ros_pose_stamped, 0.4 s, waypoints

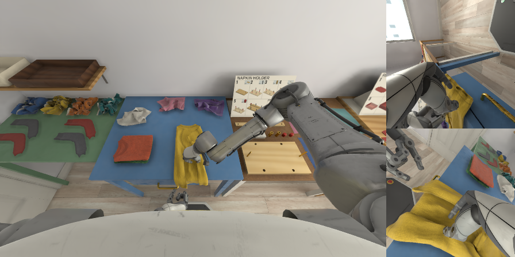R 408 -5 810, 1 -26 -96, 9 96 -26, 13, tips 15 30 135, 16 71 136, 7 47 80, -11 43 71. L 244 70 805, 82 0 -58, 13 98 18, 20, tips 14 -25 134, 16 -76 136, 7 -47 80, -11 -43 72. Base. Head 0 54. Camera 127 1 1529, 59 0 -81, 0 -100 0
right_pose: {position: {x: 0.4080, y: -0.0047, z: 0.8096}, orientation: {x: 0.044, y: 0.990, z: -0.133, w: 0.009}}
right_gripper: {position: 0.0134}
right_thumb: {thumb_x: 0.0151, thumb_y: 0.0297, thumb_z: 0.1345}
right_index: {index_x: 0.0165, index_y: 0.0713, index_z: 0.1356}
right_middle: {middle_x: 0.0067, middle_y: 0.0474, middle_z: 0.0803}
right_ring: {ring_x: -0.0106, ring_y: 0.0434, ring_z: 0.0708}
left_pose: {position: {x: 0.2445, y: 0.0704, z: 0.8052}, orientation: {x: 0.098, y: 0.882, z: 0.051, w: 0.458}}
left_gripper: {position: 0.0205}
left_thumb: {thumb_x: 0.0143, thumb_y: -0.0250, thumb_z: 0.1345}
left_index: {index_x: 0.0160, index_y: -0.0761, index_z: 0.1357}
left_middle: {middle_x: 0.0072, middle_y: -0.0472, middle_z: 0.0803}
left_ring: {ring_x: -0.0106, ring_y: -0.0431, ring_z: 0.0716}
base: {forward: 0.0000, left: 0.0000, turn_left: 0.000}
head: {pan: 0.001, tilt: 0.943}

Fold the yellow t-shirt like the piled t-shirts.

right_pose: {position: {x: 0.4033, y: -0.0168, z: 0.8525}, orientation: {x: 0.098, y: 0.993, z: -0.063, w: 0.016}}
right_gripper: {position: 0.0173}
right_thumb: {thumb_x: 0.0149, thumb_y: 0.0274, thumb_z: 0.1345}
right_index: {index_x: 0.0167, index_y: 0.0734, index_z: 0.1356}
right_middle: {middle_x: 0.0066, middle_y: 0.0472, middle_z: 0.0797}
right_ring: {ring_x: -0.0106, ring_y: 0.0434, ring_z: 0.0709}
left_pose: {position: {x: 0.2405, y: 0.0778, z: 0.8039}, orientation: {x: -0.051, y: 0.886, z: -0.023, w: 0.459}}
left_gripper: {position: 0.0222}
left_thumb: {thumb_x: 0.0143, thumb_y: -0.0226, thumb_z: 0.1335}
left_index: {index_x: 0.0160, index_y: -0.0781, index_z: 0.1357}
left_middle: {middle_x: 0.0071, middle_y: -0.0468, middle_z: 0.0800}
left_ring: {ring_x: -0.0106, ring_y: -0.0434, ring_z: 0.0713}
